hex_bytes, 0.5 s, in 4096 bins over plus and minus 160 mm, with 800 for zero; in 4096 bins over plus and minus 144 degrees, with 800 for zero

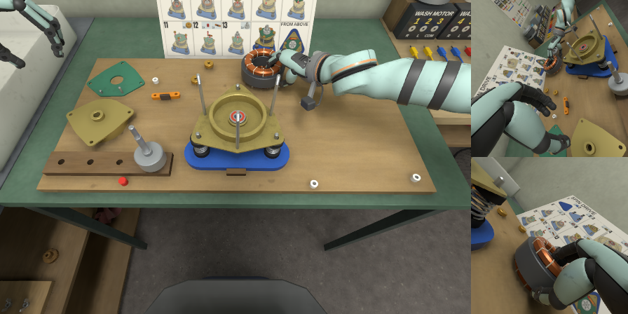R 99 394 453, -29 89 36, -56 -46 69, 26, tips 14 19 104, 21 57 105, 6 58 105. L -295 216 297, 0 100 0, -82 0 -57, 39, tips 13 -13 105, 20 -65 105, 5 -65 105. Base. Head 0 46. Camera 1240, 0 87 49, 100 0 0

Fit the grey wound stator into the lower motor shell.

7F7862755800800800DD38008008008008008008008008007FD7FC802800800800823800800800800800800800800800800800800800800
